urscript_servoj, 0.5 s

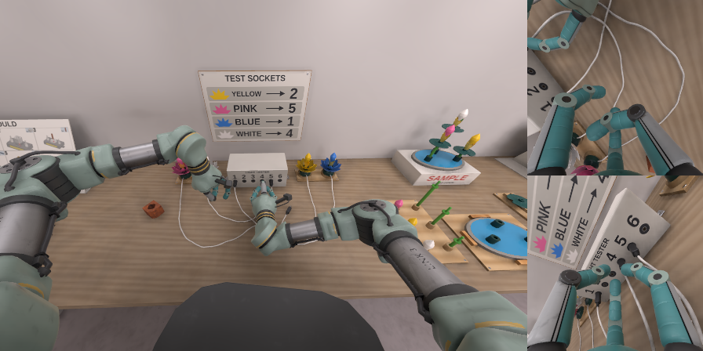R joints 67 8 -111 96 12 -104 -38, 603 55 923, 98 15 -14, -14 -2 -99, 18, tips 0 -16 146, 16 10 147, -14 8 146. L joints 84 46 -88 104 -121 95 -145, 506 203 949, 6 -16 -99, -99 -11 -4, 35, tips 0 -28 102, 22 -12 147, -21 -12 146. Torso joints 396. Base. Head 5 42. Camera 110 10 1437, 74 6 -67, 9 -100 0
servoj([1.1636, 0.1389, -1.9369, 1.6695, 0.2130, -1.8108, -0.6650]) # right
rq_move(223) # right
set_thumb([0.000, -0.016, 0.146]) # right
set_index([0.016, 0.010, 0.147]) # right
set_middle([-0.014, 0.008, 0.146]) # right
servoj([1.4636, 0.8022, -1.5306, 1.8164, -2.1203, 1.6562, -2.5237]) # left
rq_move(191) # left
set_thumb([0.000, -0.028, 0.102]) # left
set_index([0.022, -0.012, 0.147]) # left
set_middle([-0.021, -0.012, 0.146]) # left
set_torso([0.396])
set_base([0.000, 0.000, 0.0000])
set_head([0.0858, 0.7340])

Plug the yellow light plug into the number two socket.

servoj([1.1625, 0.3879, -1.9069, 2.0650, 0.2403, -2.0043, -0.6784]) # right
rq_move(224) # right
set_index([0.015, 0.009, 0.146]) # right
set_middle([-0.015, 0.008, 0.147]) # right
servoj([1.5247, 0.4943, -1.6214, 1.6892, -2.1526, 1.6939, -2.6532]) # left
set_base([0.000, 0.000, 0.0001])
